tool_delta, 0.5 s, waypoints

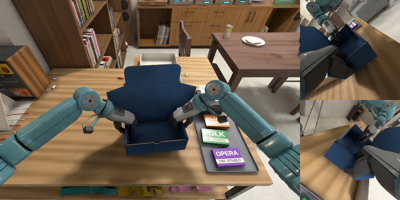R 124 532 351, -1 100 0, -100 -1 -6, 3, tips 15 37 124, 21 55 126, 5 57 125. L -95 525 330, 0 100 -1, -98 -1 -18, 4, tips 16 -38 124, 24 -56 125, 4 -58 125. Base. Head 0 46. Camera 598, 0 72 70, 100 0 0

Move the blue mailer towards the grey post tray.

R500500499502500498497t501528487i498479490m500492495 L499502500501499499496t503472487i496518492m501512494 B510481500 E500500
